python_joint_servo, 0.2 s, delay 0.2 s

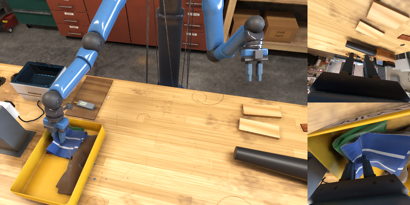R joints 15 59 27 -4 -70 -10, 763 -413 928, 26 -13 -96, 10 99 -11, 24. L joints 39 12 141 21 -111 -13, 461 423 1114, 70 12 -71, -17 98 0, 30. Torso joints 687. Camera 1181 131 1799, -61 -13 -78, -16 99 -4
right.servo_j([0.263, 1.038, 0.471, -0.064, -1.215, -0.169])
right.gripper.move(0.024)
left.servo_j([0.675, 0.217, 2.464, 0.374, -1.935, -0.227])
left.gripper.move(0.030)
torso.move(0.687)

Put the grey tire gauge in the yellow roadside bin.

right.servo_j([0.272, 1.062, 0.424, -0.071, -1.192, -0.177])
right.gripper.move(0.045)
